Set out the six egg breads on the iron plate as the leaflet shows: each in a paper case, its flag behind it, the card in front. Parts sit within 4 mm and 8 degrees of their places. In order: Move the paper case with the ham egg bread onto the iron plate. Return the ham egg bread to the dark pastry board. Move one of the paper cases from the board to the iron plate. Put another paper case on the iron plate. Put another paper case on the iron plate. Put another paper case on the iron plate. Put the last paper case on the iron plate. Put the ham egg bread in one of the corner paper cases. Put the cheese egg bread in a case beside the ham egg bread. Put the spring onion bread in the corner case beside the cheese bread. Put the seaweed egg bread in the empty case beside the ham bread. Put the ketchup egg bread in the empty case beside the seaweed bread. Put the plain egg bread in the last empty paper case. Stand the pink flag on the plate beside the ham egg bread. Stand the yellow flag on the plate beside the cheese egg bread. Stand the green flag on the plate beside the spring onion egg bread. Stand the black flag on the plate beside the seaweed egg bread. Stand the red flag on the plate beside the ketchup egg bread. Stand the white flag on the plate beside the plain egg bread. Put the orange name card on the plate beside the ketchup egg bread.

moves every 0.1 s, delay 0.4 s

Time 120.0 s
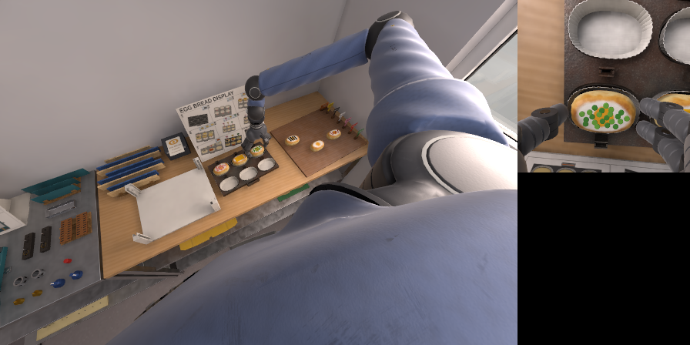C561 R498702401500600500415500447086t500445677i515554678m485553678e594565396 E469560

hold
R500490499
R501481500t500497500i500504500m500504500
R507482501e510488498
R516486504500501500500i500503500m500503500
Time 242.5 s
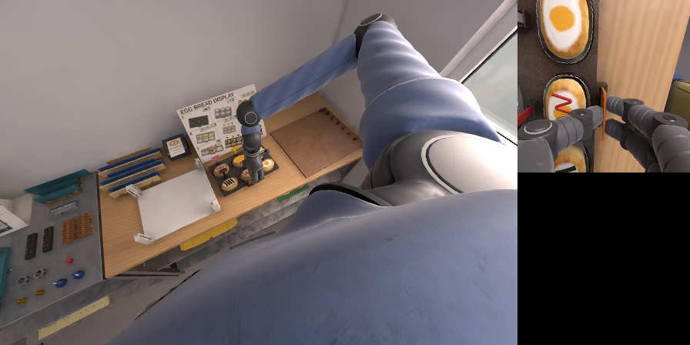C560 R495700355502600491551491414000t500489676i515510678m485511678e583567399 E469560

hold
R499499499
hold
hold
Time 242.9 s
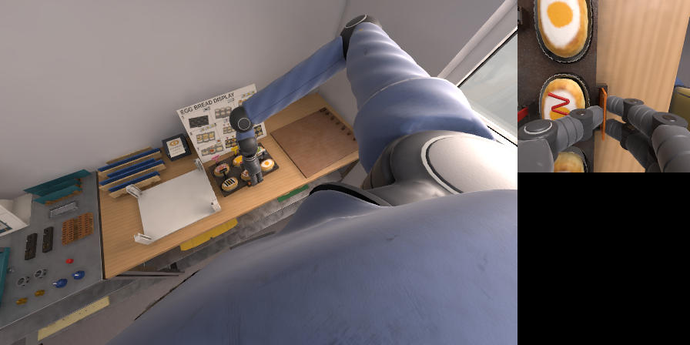C561 R494703354506600494550492414000t500489676i515510678m485511678e576569400 E469560

R500499499
R500500500
hold
hold
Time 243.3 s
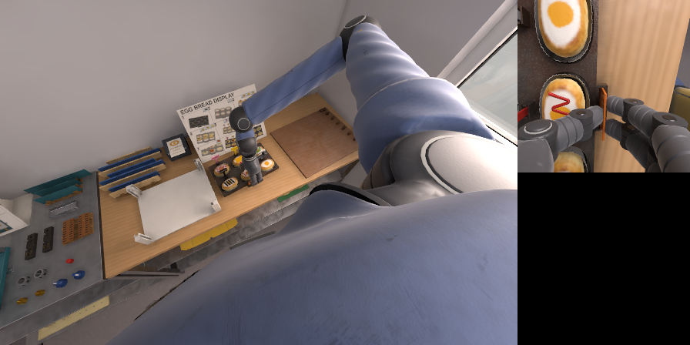C561 R494703354506600494550492414000t500489676i515510678m485511678e576569400 E469560

hold
hold
R500498498t500503499i500497499m500497499
R500498497t500501500i500499500m500499500
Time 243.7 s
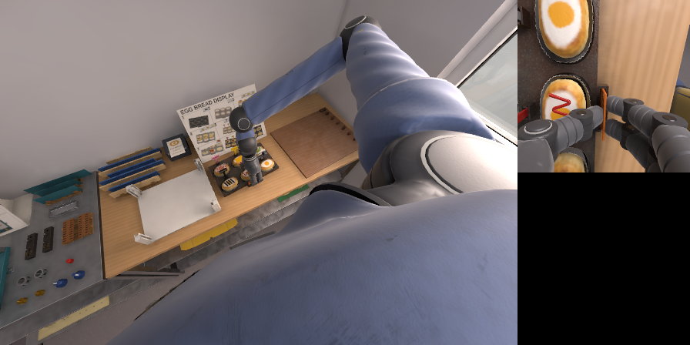C560 R494703355506600494550491414000t500489676i515510678m485511678e576569400 E469560

Rt500498500i500502500m500502500
R501499497t500497500i500503500m500503500
Rt500496500i500504500m500504500
R500497498t500495500i500506500m500505500
R499488499t500496500
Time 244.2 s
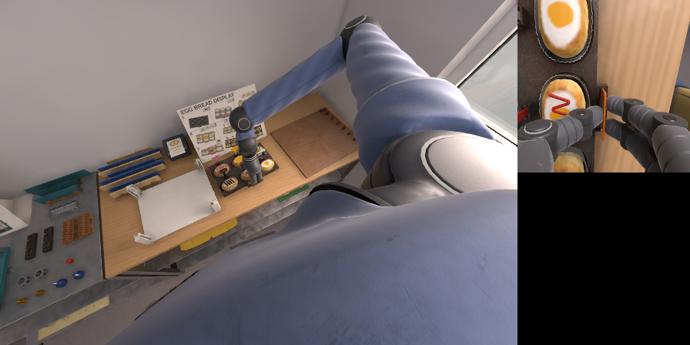C561 R494703354506600494550492414000t500489677i515510679m485511678e576569400 E469560

R500478499m500502500
R500467500i500501500e509479501
R501461502t500496500i500503500m500503500e510474501
R503460509t500488500i500511500m500511500e514474499
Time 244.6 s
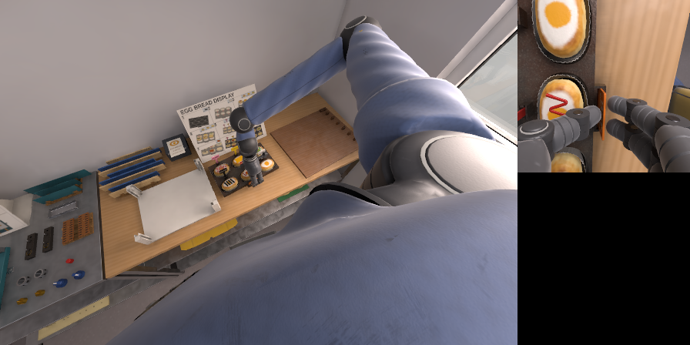C561 R495703354506600494550492414008t500484677i515515679m485515678e576569400 E469560

R505463515t500482500i500518500m500518500e519476497
R507466524
R508469530
R509471533
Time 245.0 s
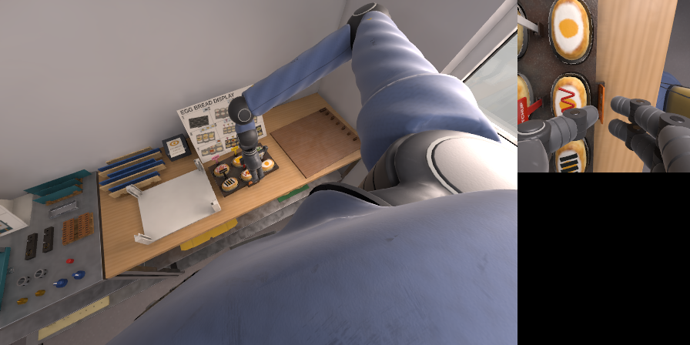C560 R495690355506600494550492414014t500481677i515518679m485517678e579561401 E469560

R509470534
R509470533
R508473529
R506479523e510478495
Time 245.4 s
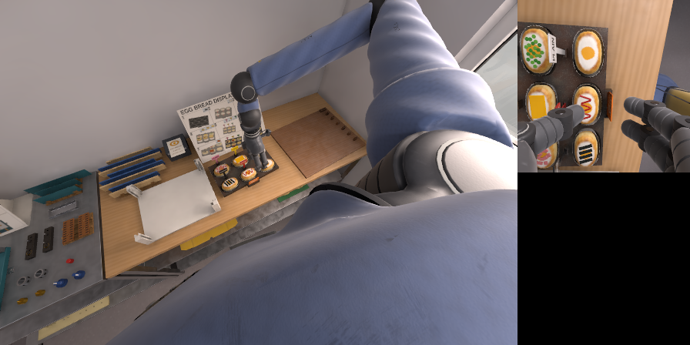C560 R498676365506600494550492414048t500464677i515535679m485534678e588551399 E469560

R503485515e503474498
R501491507e502485498
Re502495500
hold
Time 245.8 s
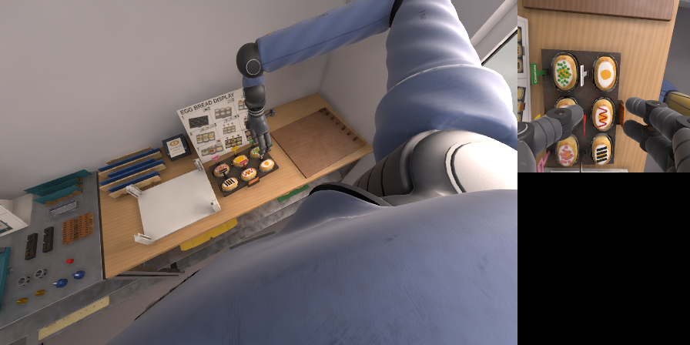C561 R502664380506600494550492414049t500464677i515536679m485535678e597543396 E469560

hold
hold
R500498498500500500500
hold
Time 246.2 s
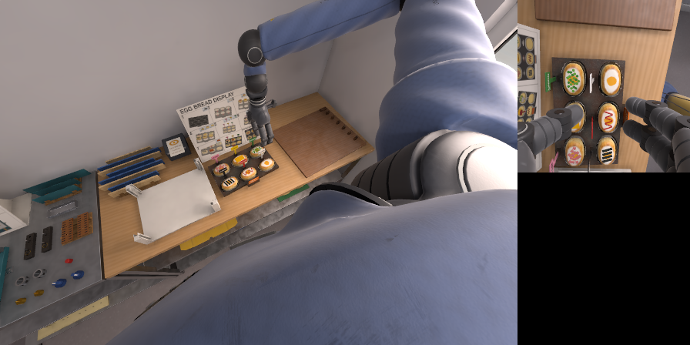C561 R503660385506600494550491414049t500464677i515536679m485535678e598536395 E469560

hold
hold
hold
hold
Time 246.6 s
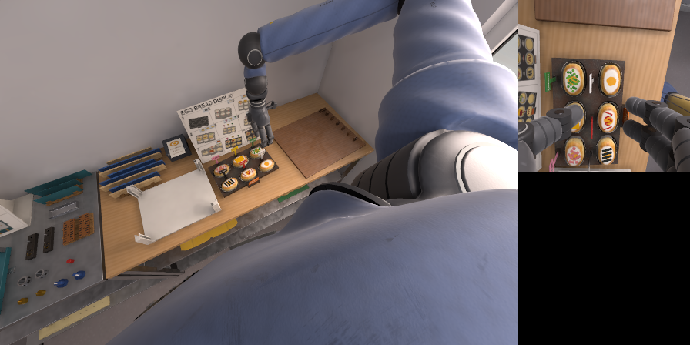C561 R503661385506600494550491414049t500464677i515536679m485535678e598537395 E469560

hold
hold
hold
hold
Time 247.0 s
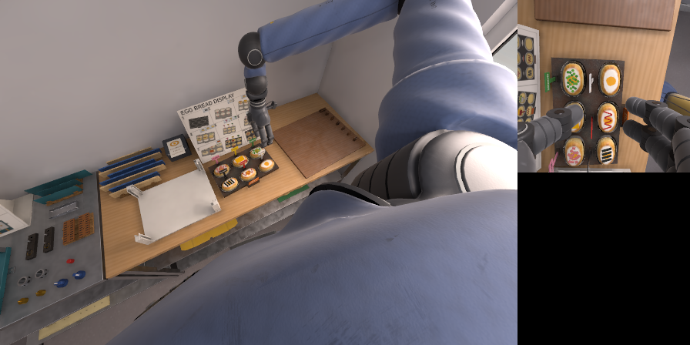C561 R503661385506600494550491414049t500464677i515536679m485535678e598537395 E469560

hold
hold
hold
hold
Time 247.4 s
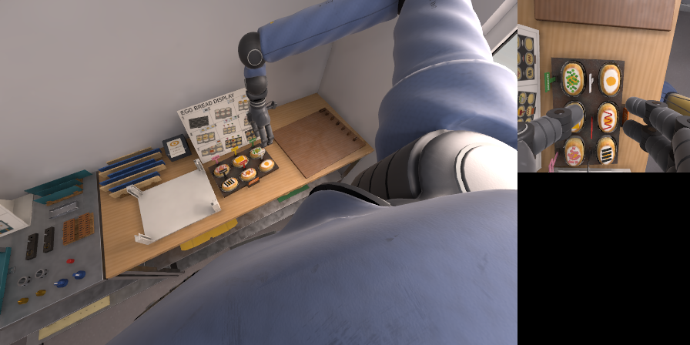C561 R503661385506600494550491414049t500464677i515536679m485535678e598537395 E469560

done
